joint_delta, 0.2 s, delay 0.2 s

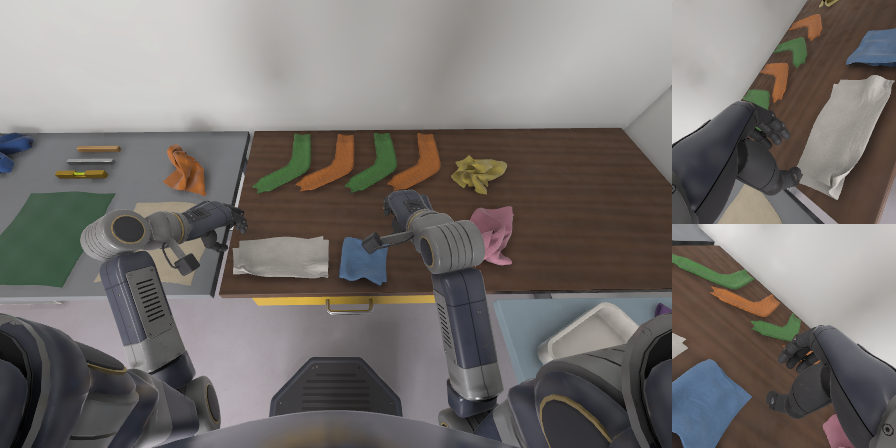R joints -10 -2 -4 126 -6 -75 6, 435 -126 953, 22 2 -97, 97 12 22, 40, tips 15 19 125, 21 74 125, 4 74 125, -13 75 122, -28 77 109. L joints 68 8 -43 115 42 -92 -48, 416 239 921, 11 -7 -99, -80 58 -13, 40, tips 15 -19 124, 21 -74 125, 4 -74 125, -13 -75 122, -28 -77 109. Torso joints 622. Base. Head 0 57. Camera 102 1 1470, 54 0 -84, 0 -100 0

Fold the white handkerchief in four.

R555538555494585459417501t500500500i500500500m500500501r500500500l500499500 L474558494464530487520501t500501500i500500500m500500500r500500500l500500500 B500500500
